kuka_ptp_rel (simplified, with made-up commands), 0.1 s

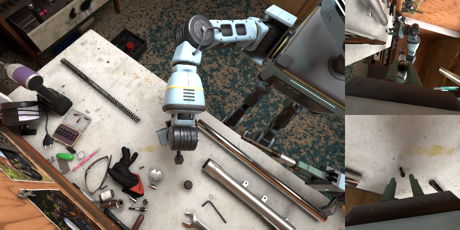R joints 146 33 -126 80 -74 98 -22, 556 -331 38, -21 -37 -90, 87 -50 0, 36. L joints 77 62 -51 132 -38 21 25, 420 81 143, 17 -98 5, -1 5 100, 25. Torso joints 357. Camera 742 -214 779, -31 -18 -94, -61 79 5

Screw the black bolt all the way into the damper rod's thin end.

R: PTP_REL {A1 0.22, A2 4.68, A3 2.57, A4 2.88, A5 -0.19, A6 -3.02, A7 -0.37}
L: GRIP(0.0)
